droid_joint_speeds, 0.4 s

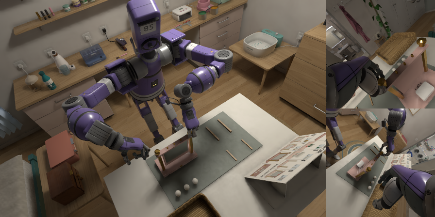R joints 140 65 -100 80 118 -86 -73, 513 -357 366, 23 -22 -95, 9 97 -20, 49, tips 15 16 124, 24 79 126, 6 80 126, -10 40 66. L joints 116 20 -90 110 57 -79 75, 488 -62 248, 2 0 -100, -95 30 -2, 19, tips 14 -30 124, 24 -64 125, 6 -63 126, -10 -43 56. Torso joints 457. Base. Camera 935 -371 1087, -60 26 -75, 55 82 -15

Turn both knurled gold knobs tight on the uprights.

[-0.19, 0.11, -0.03, 0.54, 0.05, 0.46, 0.88, 0.60, 0.000, 0.007, -0.001, 0.000, -0.005, 0.000, 0.000, -0.007, 0.000, 0.000, 0.000, 0.000, -0.01, 0.00, -0.01, 0.00, -0.01, 0.01, 0.00, 0.96, 0.004, 0.000, 0.000, 0.000, 0.000, 0.000, 0.000, 0.000, 0.000, 0.000, 0.000, 0.000, 0.002, 0.000, 0.000, 0.000]
